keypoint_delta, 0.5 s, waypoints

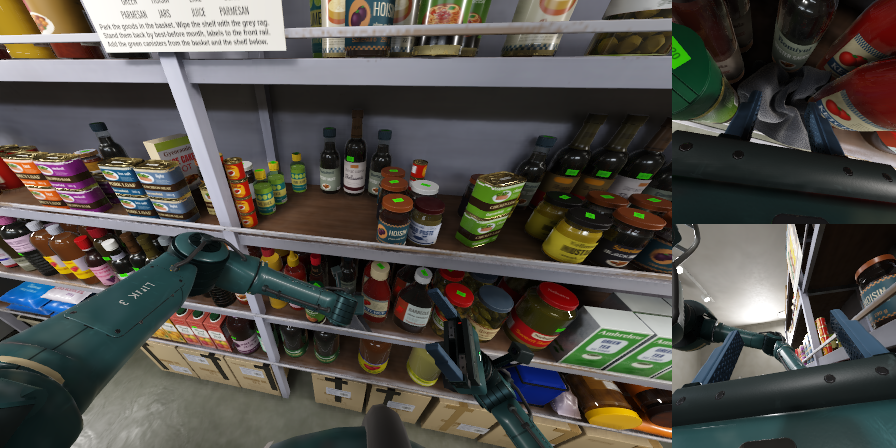R 171 356 221, -62 -75 24, 34 1 94, 100. L 25 597 434, 7 76 64, 100 -2 -8, 50. Base. Head 10 35. Camera 1439, 0 57 82, 100 0 0

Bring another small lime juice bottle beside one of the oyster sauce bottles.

R500500500 L503426448525485500529485522
